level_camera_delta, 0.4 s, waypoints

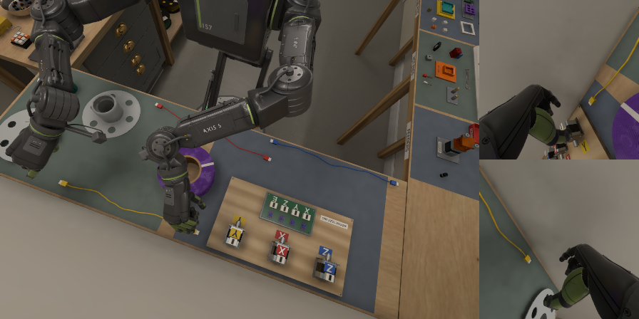R -506 602 206, -57 81 14, -30 -5 -95, 54, tips 15 0 124, 15 93 125, 6 44 74, -10 40 66, -21 39 60. L -75 600 53, 54 81 -25, 35 5 93, 33, tips 15 -13 125, 15 -78 125, 6 -43 74, -10 -40 67, -21 -39 60. Base. Camera 717, 6 94 34, 100 -7 0

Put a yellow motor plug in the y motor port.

R498501494499500500500m500500500r500500500l500500500 L498501494499501500489t500490498i501511498m500500499r500500498l500500499 B500500500
